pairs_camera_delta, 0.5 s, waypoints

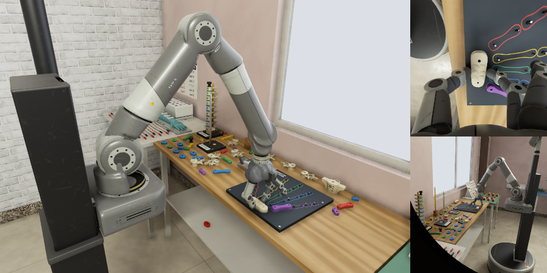R 205 247 1009, 3 92 39, 83 -24 50, 33, tips 0 -29 176, 30 113 166, 0 27 178, -30 113 166. Base. Camera 644, 0 -93 -37

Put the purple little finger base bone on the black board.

position x=-20 y=-25 z=+18 rotation rx=+0.0 ry=+1.8 rz=+0.7 grip=-6 thumb thumb_x=+0 thumb_y=+2 thumb_z=-1 index index_x=+0 index_y=+6 index_z=-4 middle middle_x=+0 middle_y=-4 middle_z=-1 ring ring_x=+0 ring_y=+6 ring_z=-4
